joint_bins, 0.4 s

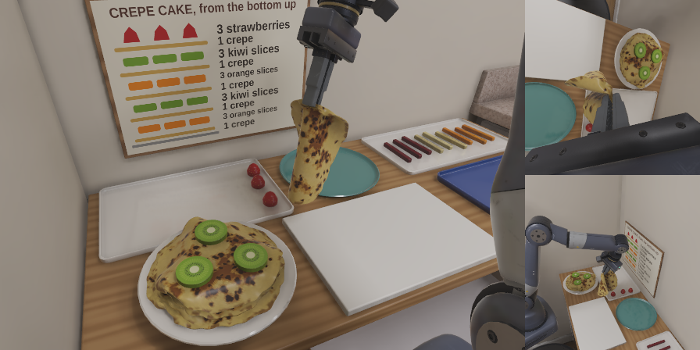R joints 30 28 71 19 97 -40, 452 -144 250, -7 41 -91, -15 90 42, 5. Torso joints 507. Base. Camera 107 256 437, 64 -55 -53, -65 -76 -1

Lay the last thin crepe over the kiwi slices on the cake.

103 109 163 134 105 145 15 128 128 128 128
